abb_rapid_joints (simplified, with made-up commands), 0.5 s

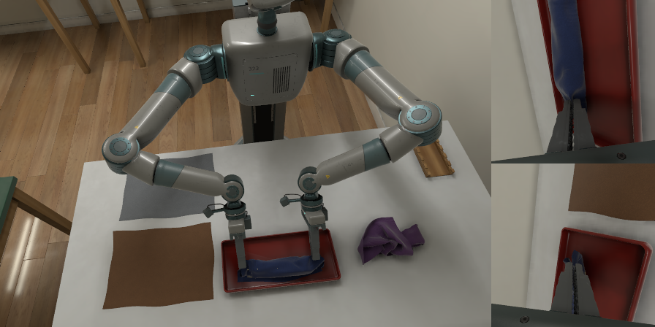R joints 94 39 -108 115 -142 69 2, 721 -177 913, 71 0 -70, -70 0 -71, 4. L joints 100 20 -118 109 42 -69 17, 722 63 904, 71 0 -70, -70 0 -71, 3. Torso joints 664. Base. Camera 956 -133 1934, -51 1 -86, 11 99 -6
T_ROB_R: MoveAbsJ [93.6,38.6,-108.3,114.7,-141.9,69.3,1.9], v10, fine, tool0;
T_ROB_R: g_MoveTo 3.9;
T_ROB_L: MoveAbsJ [100.5,20.4,-118.5,108.8,42.1,-68.7,16.8], v10, fine, tool0;
T_ROB_L: g_MoveTo 3.5;
Set_torso [663.8];
Set_base [0.0,0.0,0.0];

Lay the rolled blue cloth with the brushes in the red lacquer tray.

T_ROB_R: MoveAbsJ [92.7,39.2,-108.5,116.4,-143.5,70.3,3.1], v30, fine, tool0;
T_ROB_R: g_MoveTo 2.5;
T_ROB_L: MoveAbsJ [99.7,20.7,-118.7,110.5,40.7,-69.9,18.2], v30, fine, tool0;
T_ROB_L: g_MoveTo 1.5;
Set_base [-0.1,0.0,0.0];
